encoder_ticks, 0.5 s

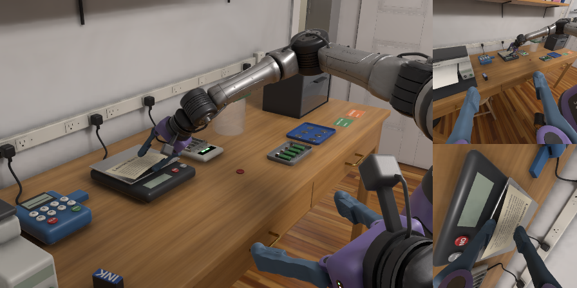R joints 99 74 -118 93 -129 49 -20, 570 -563 836, 56 -33 -76, 66 -38 65, 36. L joints 30 24 0 132 -94 85 2, 406 121 1063, 29 -91 -29, -89 -36 26, 100. Torso joints 155. Camera 563 507 1341, -14 -91 -40, -99 15 1
3172,2888,708,3108,580,2603,1822,36,2389,2317,2045,3549,978,3016,2068,100,155

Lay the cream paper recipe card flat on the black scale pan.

3189,2859,719,3047,709,2629,1713,50,2389,2317,2045,3549,979,3016,2069,100,155
